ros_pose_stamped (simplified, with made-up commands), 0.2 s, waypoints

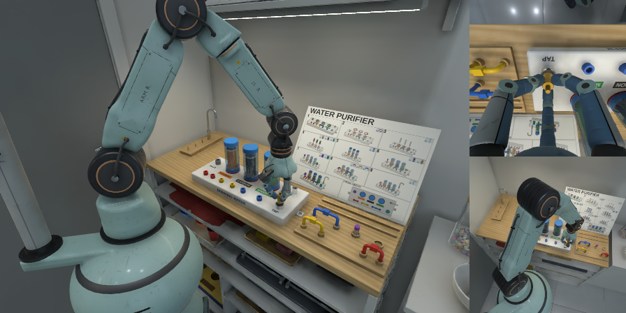R 41 -426 83, 0 -2 -100, 98 19 0, 13, tips 0 -14 146, 13 7 146, -13 8 146. Base. Camera -599 -226 591, 87 -9 -48, -13 -99 -5
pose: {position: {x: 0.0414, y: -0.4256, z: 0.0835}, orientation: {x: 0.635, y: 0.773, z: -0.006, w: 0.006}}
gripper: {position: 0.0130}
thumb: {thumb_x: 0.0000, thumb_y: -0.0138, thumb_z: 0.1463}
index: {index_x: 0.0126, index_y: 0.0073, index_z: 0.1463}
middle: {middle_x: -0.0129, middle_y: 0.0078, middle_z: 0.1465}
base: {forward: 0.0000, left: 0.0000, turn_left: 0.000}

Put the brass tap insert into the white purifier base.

pose: {position: {x: 0.0414, y: -0.4256, z: 0.0774}, orientation: {x: 0.635, y: 0.773, z: -0.006, w: 0.006}}
gripper: {position: 0.0000}
thumb: {thumb_x: 0.0000, thumb_y: -0.0060, thumb_z: 0.1424}
index: {index_x: 0.0025, index_y: 0.0008, index_z: 0.1412}
middle: {middle_x: -0.0029, middle_y: 0.0008, middle_z: 0.1405}
base: {forward: 0.0002, left: 0.0000, turn_left: 0.000}
